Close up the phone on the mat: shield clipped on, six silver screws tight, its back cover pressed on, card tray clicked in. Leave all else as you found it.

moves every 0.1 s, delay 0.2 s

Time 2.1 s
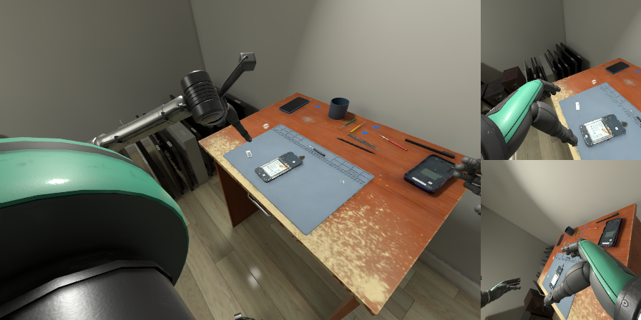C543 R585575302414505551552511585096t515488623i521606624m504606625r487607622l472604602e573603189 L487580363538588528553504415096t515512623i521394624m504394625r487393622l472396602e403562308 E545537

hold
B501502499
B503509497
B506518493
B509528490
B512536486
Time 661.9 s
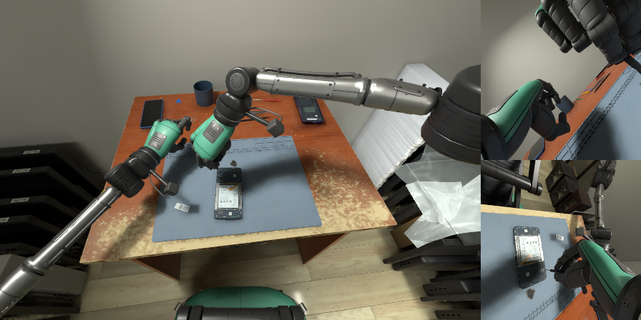C552 R486600325497597525427515434001t513535624i521550623m504552623r491533567l481534562e576535295 L463605354525564573463576447011t517471606i518435608m507456574r490460566l479461560e402585233 E500544

R499500500500513500500
R499501499500511500500
hold
hold
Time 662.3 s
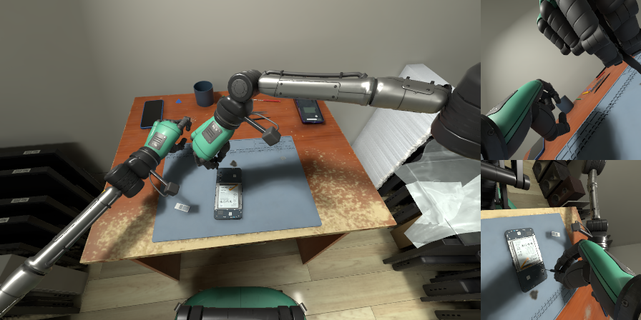C552 R486600325502597525416515448001t513535624i521550623m504552623r491533567l481534562e578533295 L463605355525564573463576447011t517471606i518435608m507456574r490460566l479461560e402586233 E500544

hold
R501499500
R501498500
hold
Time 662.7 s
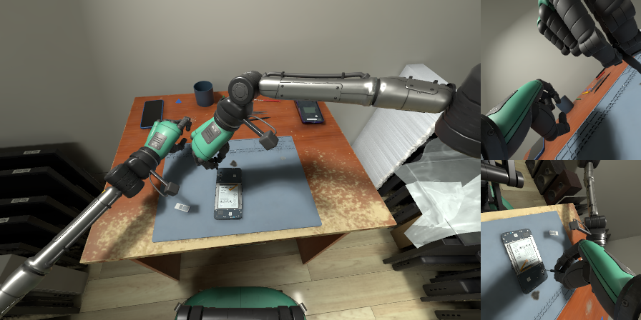C552 R486600325502597525415515449001t513535624i521550623m504552623r491533567l481534562e578533295 L463605355525564573463576447011t517471606i518435608m507456574r490460566l479461560e402586233 E500544

R500497500
hold
hold
R500499500
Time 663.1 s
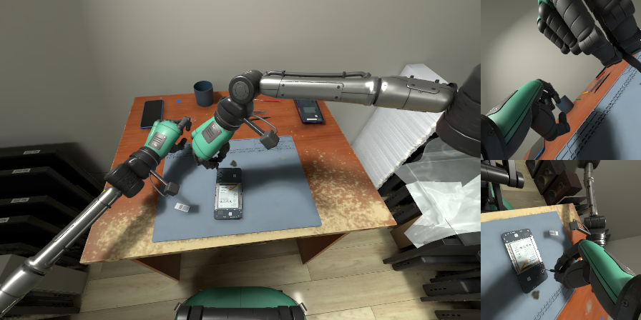C552 R486599325502597525415515449001t513535624i521550623m504552623r491533567l481534562e578533295 L463605355525564573463576447011t517471606i518435608m507456574r490460566l479461560e402585233 E500544

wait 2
R500500500500491500500
R501500500500480500500
R502500500500469500500e486507503
R503500501500463500500
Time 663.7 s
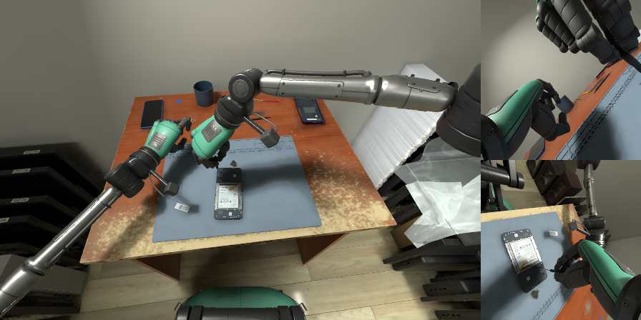C552 R486599325500597525419515443001t513535624i521550623m504552623r491533567l481534562e577534295 L463605355525564573463576447011t517471606i518435608m507456574r490460566l479461560e402585233 E500544

R502500501500459500500
R502501501500459500500e472504505
R501500501500465500500
R501500502500473500500
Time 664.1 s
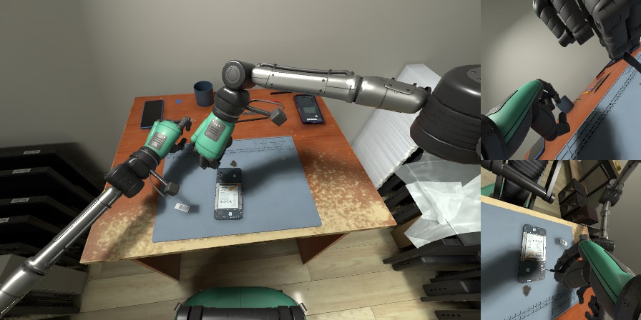C552 R487599326487597522458515410001t513535624i521550623m504552623r491533567l481534562e568537297 L463605355525564573463576447011t517471606i518435608m507456574r490460566l479461560e402586233 E500544

hold
R500501500500498500500
R500501499500505500500
R500501499500507500500
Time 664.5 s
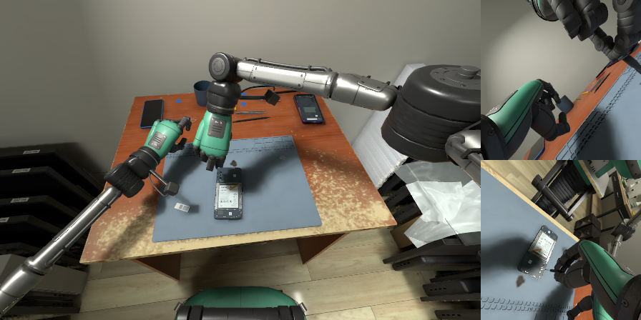C553 R487599326481597517487515402001t513535624i521550623m504552623r491533567l481534562e563537297 L463605354525564573463576447011t517471606i518435608m507456574r490460566l479461560e402585233 E500544

hold
hold
hold
R501499500500502500500
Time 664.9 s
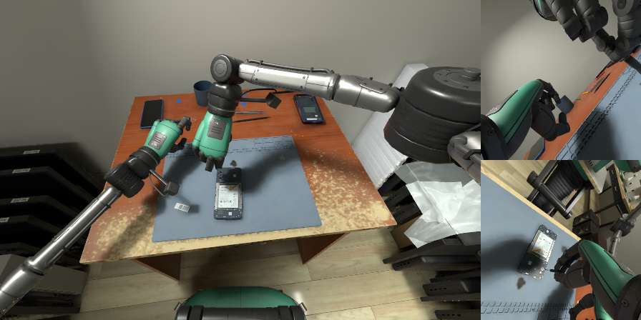C552 R487600326482597518481515403001t513535624i521550623m504552623r491533567l481534562e564537297 L463605354525564573463576447011t517471606i518435608m507456574r490460566l479461560e402585233 E500544

R501499500500504500500
hold
hold
R499500499500502500500
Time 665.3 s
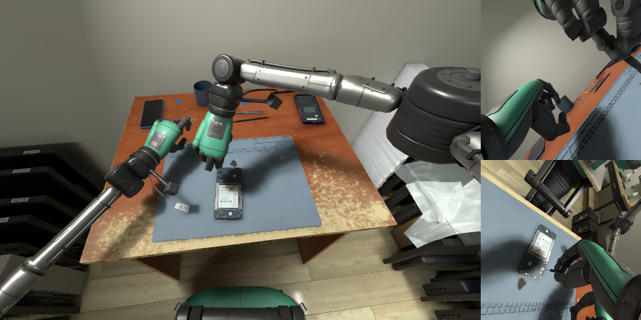C552 R487599326483597519477515404001t513535624i521550623m504552623r491533567l481534562e565537297 L463605354525564573463576447011t517471606i518435608m507456574r490460566l479461560e402585233 E500544

R499500499500504500500
hold
hold
hold
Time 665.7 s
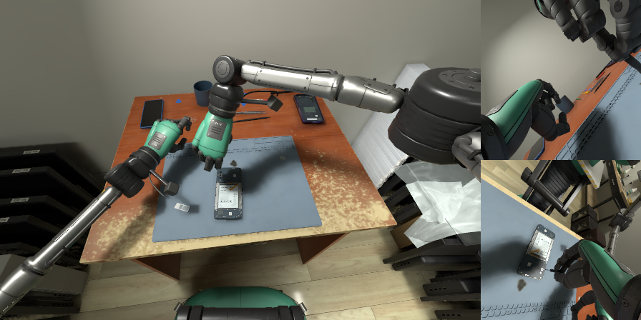C552 R487600326484597519474515405001t513535624i521550623m504552623r491533567l481534562e566537297 L463605354525564573463576447011t517471606i518435608m507456574r490460566l479461560e402585233 E500544

R500500500
R500501500
hold
hold
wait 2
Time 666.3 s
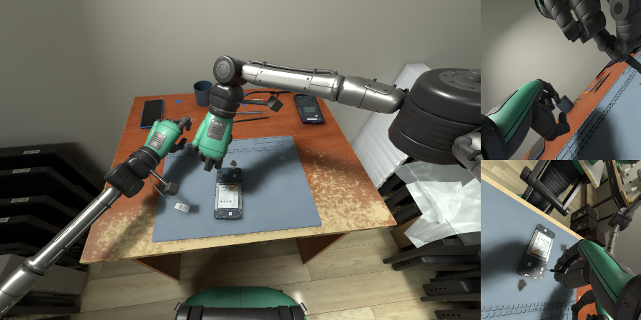C552 R487600326484597519474515405001t513535624i521550623m504552623r491533567l481534562e566537297 L463605354525564573463576447011t517471606i518435608m507456574r490460566l479461560e402585233 E500544

R500501500
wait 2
R500501500500503500500e502496500
R500501500500507500500
R500500499500510499500
R500501499500512500500
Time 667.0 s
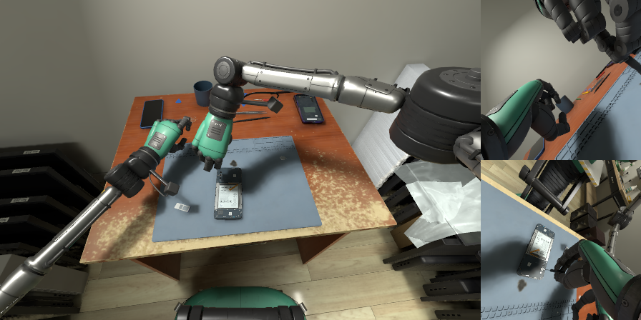C552 R487600326484597520470515406001t513535624i521550623m504552623r491533567l481534562e566536297 L463605355525564573463576447011t517471606i518435608m507456574r490460566l479461560e402585233 E500544

R500501500500513500500
R499501499500514500500
R499500499500514500500
R499500499500514500500
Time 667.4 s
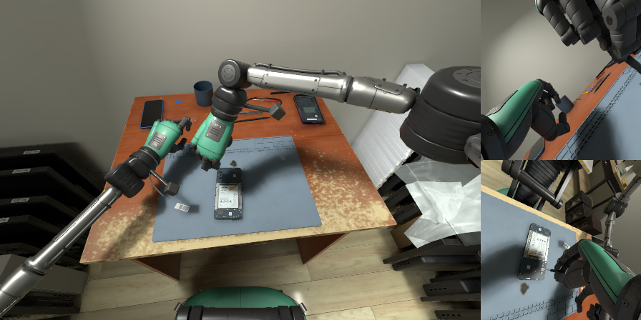C552 R487600326489597522454515412001t513535624i521550623m504552623r491533567l481534562e570537297 L463605355525564573463576447011t517471606i518435608m507456574r490460566l479461560e402585233 E500544

R500500500500513500500
R500500500500513500500
R499500500500511500500e506496499
R499500499499509500500
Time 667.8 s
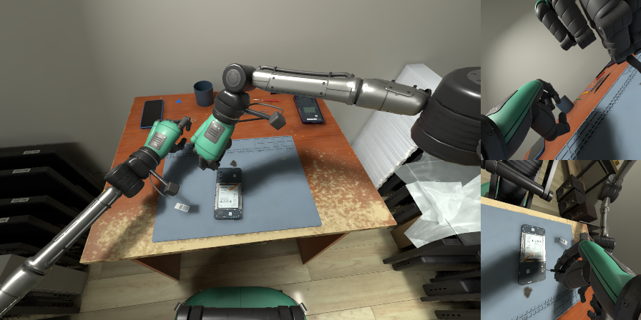C552 R487600326493597524438515423000t512536624i521550623m504552623r491533567l481534562e573536296 L463605355525564573463576447011t517471606i518435608m507456574r490460566l479461560e402585233 E500544

hold
hold
hold
R500500500500503500500
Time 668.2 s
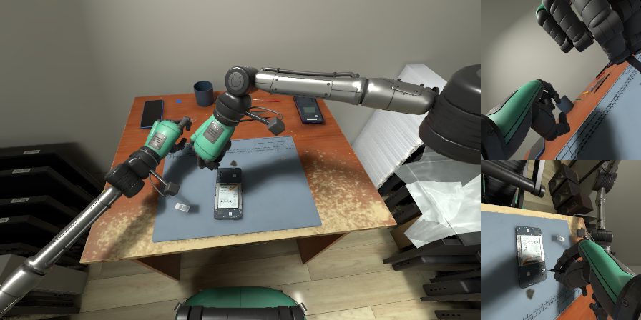C552 R486600325495597524432515428000t512536624i521550623m504552623r491533567l481534562e574535296 L463605355525564573463576447011t517471606i518435608m507456574r490460566l479461560e402585233 E500544

R500500500500506500500
R499500500501510500500
R499500500501511500500
R499500500500512500500
R500500500500512500500
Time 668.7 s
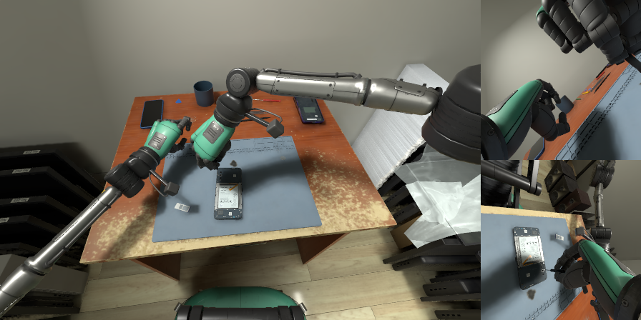C552 R486600325498597525426515435000t512536624i521550623m504552623r491533567l481534562e576535295 L463605355525564573463576447011t517471606i518435608m507456574r490460566l479461560e402585233 E500544

R499500499500511500500e505494499
R499500499500508501500
R500500500500505501500
hold
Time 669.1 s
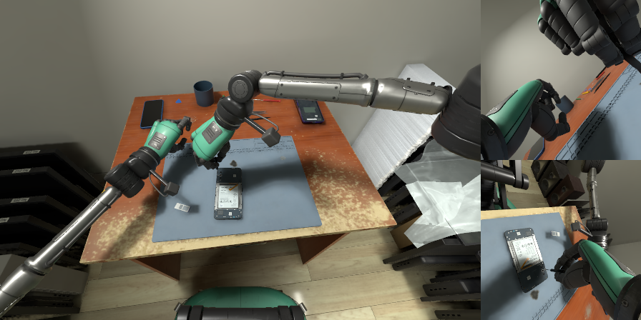C552 R486600325502597525416515447000t512536624i521550623m504552623r491533567l481534562e578533295 L463605355525564573463576447011t517471606i518435608m507456574r490460566l479461560e402585233 E500544

hold
hold
R499500500500502500500
R499500500500505500500
